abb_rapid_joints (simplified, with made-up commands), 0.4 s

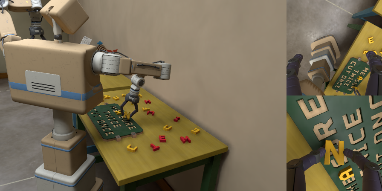R joints 76 49 -93 107 -71 -1 36, 322 -255 49, -10 23 -97, -33 91 25, 34, tips 0 -25 146, 0 25 146. L joints 165 36 -145 102 -85 51 -69, 321 383 403, 0 0 -100, 95 -31 0, 126, tips 0 75 146, 0 -74 147. Torso joints 588. Base. Camera -952 -719 701, 90 26 -36, 29 -95 5
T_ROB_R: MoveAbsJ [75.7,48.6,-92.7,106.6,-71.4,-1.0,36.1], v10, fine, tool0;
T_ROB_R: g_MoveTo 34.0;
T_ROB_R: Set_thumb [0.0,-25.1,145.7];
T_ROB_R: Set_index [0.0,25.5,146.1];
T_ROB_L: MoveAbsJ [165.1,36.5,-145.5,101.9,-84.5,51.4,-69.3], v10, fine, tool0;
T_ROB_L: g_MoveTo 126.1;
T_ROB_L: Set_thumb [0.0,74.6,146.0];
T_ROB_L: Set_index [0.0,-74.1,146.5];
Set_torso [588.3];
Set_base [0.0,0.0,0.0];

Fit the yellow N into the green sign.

T_ROB_R: MoveAbsJ [67.8,42.6,-87.0,110.1,-72.9,4.5,85.4], v300, fine, tool0;
T_ROB_R: g_MoveTo 19.1;
T_ROB_R: Set_thumb [0.0,-11.5,141.8];
T_ROB_R: Set_index [0.0,5.8,140.1];
Set_base [0.0,-0.3,0.0];
